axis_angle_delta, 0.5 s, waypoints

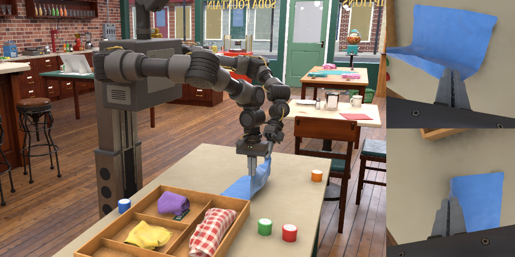R 567 -68 120, 3 0 -100, -100 -5 -3, 2. L 558 146 115, -5 -53 -85, 7 84 -53, 2. Base. Camera 1000 -1350 657, -45 85 -26, 88 47 0

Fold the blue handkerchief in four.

right position: -4.2 0.0 -1.3; rotation: 0.00 -0.87 -0.50 4.6; gripper: 0.0
left position: -3.2 0.1 -1.6; rotation: -0.23 0.97 -0.09 0.1; gripper: 0.0
base: 0.0 0.0 0.0
